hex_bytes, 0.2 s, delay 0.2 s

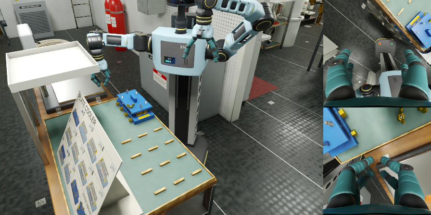R -332 584 1103, 0 100 0, -99 0 -11, 14, tips 19 -15 131, 19 15 131, -19 15 131, -19 -15 131. L 161 369 926, 0 100 0, -94 0 33, 112, tips 19 66 131, 19 -66 131, -19 -66 131, -19 66 131. Base. Camera 710, -1 56 83, 100 2 0

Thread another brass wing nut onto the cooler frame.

7CBA2094A7F9800616E0A8008008008008008008008008008008008007FD8057FF800800800000800800800800800800800800800800800800800800800
